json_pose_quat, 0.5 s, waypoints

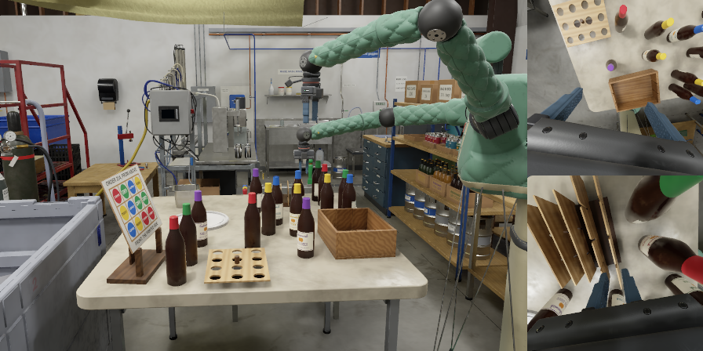R 955 -281 198, 0 0 -100, -94 -34 0, 24. L 725 419 546, 0 0 -100, 0 -100 0, 110. Base. Camera 281 2020 667, 36 -91 -20, -93 -37 -1
{"right": {"position": [0.955, -0.281, 0.198], "rotation": [0.000, -0.818, 0.575, 0.000], "gripper": 0.024}, "left": {"position": [0.725, 0.419, 0.546], "rotation": [0.000, 1.000, 0.000, 0.000], "gripper": 0.110}, "base": [0.000, 0.000, 0.000]}

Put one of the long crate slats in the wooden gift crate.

{"right": {"position": [0.955, -0.282, 0.066], "rotation": [-0.001, -0.816, 0.578, 0.001]}, "left": {"position": [0.726, 0.419, 0.546], "rotation": [0.000, 1.000, 0.000, -0.001]}}
